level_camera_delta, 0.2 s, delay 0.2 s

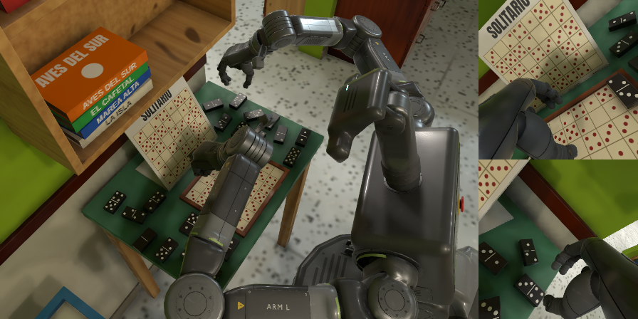R -6 808 814, 0 100 0, -94 0 34, 39, tips 15 20 124, 24 74 125, 7 74 125, -10 40 66, -21 39 60. L -59 821 522, -1 100 1, 84 1 -54, 65, tips 15 -7 125, 24 -86 126, 7 -87 125, -10 -40 66, -21 -39 60. Base. Camera 877, 0 83 56, 100 0 0

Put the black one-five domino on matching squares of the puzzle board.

R500500500500500500501t500500500i500500500r500500500l500500500 L456507411499498499501t500500500i500500500m500500500r500500500l500500500 B500500500
